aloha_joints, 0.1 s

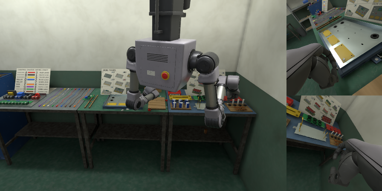R joints 2 12 124 9 -89 7, 461 -311 1007, 0 0 -100, 100 0 0, 11, tips 15 28 108, 22 65 109, 5 43 74, -11 40 66, -27 38 59. L joints -7 5 95 -32 -91 119, 353 414 834, 23 5 -97, 40 -92 5, 0, tips 16 -38 108, 21 -50 109, 5 -44 67, -12 -41 60, -27 -39 54. Torso joints 552. Base. Camera -905 -463 1599, 76 51 -40, 56 -83 -1
[-0.128, 0.084, 1.659, -0.550, -1.596, 2.080, 0.00, 0.016, -0.038, 0.108, 0.021, -0.050, 0.109, 0.005, -0.044, 0.067, -0.012, -0.041, 0.060, -0.027, -0.039, 0.054, 0.043, 0.204, 2.170, 0.164, -1.557, 0.116, 0.11, 0.015, 0.028, 0.108, 0.022, 0.065, 0.109, 0.005, 0.043, 0.074, -0.011, 0.040, 0.066, -0.027, 0.038, 0.059, 0.552, 0.000, 0.000, 0.000]

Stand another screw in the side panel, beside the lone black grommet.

[-0.048, 0.082, 1.669, -0.542, -1.587, 1.915, 0.00, 0.016, -0.040, 0.107, 0.021, -0.047, 0.107, 0.005, -0.044, 0.067, -0.012, -0.042, 0.059, -0.027, -0.039, 0.054, 0.044, 0.205, 2.169, 0.165, -1.557, 0.116, 0.11, 0.015, 0.029, 0.108, 0.022, 0.064, 0.109, 0.005, 0.044, 0.074, -0.011, 0.040, 0.066, -0.027, 0.038, 0.059, 0.552, 0.000, 0.000, 0.000]
